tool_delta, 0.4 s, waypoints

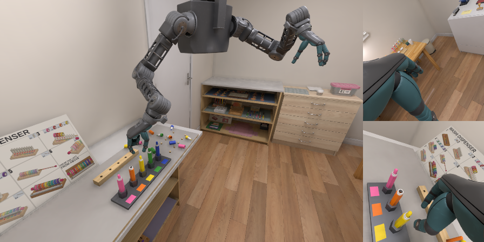R -193 421 587, -3 100 -3, -94 -4 -33, 17, tips 16 25 124, 15 69 126, 6 44 70, -10 40 63. L 603 92 831, 0 100 0, -56 0 83, 96, tips 15 12 123, 21 -106 124, 4 -106 125, -13 -107 122. Base. Camera 570, -1 43 90, 100 1 0

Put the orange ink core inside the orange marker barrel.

R336522489504498530496t499502500i500497499m500500503r500500503 L500500500 B500500500
